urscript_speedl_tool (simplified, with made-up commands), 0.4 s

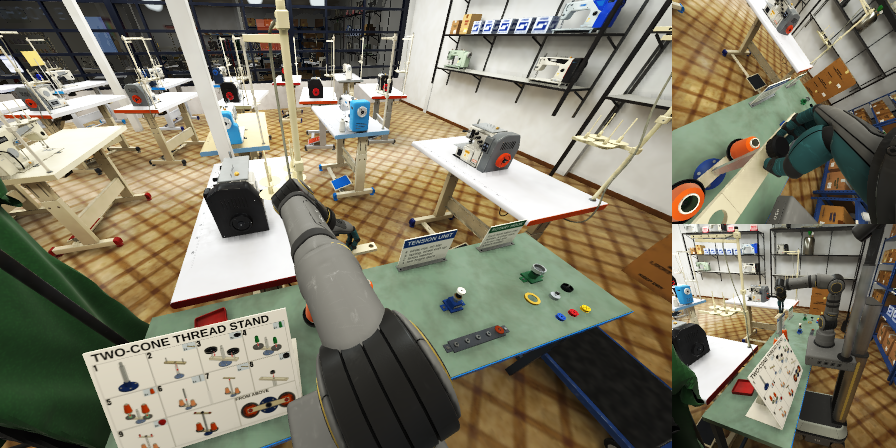R 12 420 401, 0 100 -1, 90 0 44, 33, tips 13 16 104, 18 62 106, 3 62 106. Base. Camera 775, 0 64 77, 100 0 0

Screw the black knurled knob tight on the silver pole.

speedl(in_tool([-0.001, -0.003, -0.001, 0.00, 0.01, -1.88]), a=5)
rq_move(141)
set_thumb([0.000, 0.000, 0.000])
set_index([0.000, 0.000, 0.000])
set_middle([0.000, 0.000, 0.000])
set_base([0.000, 0.000, 0.000])
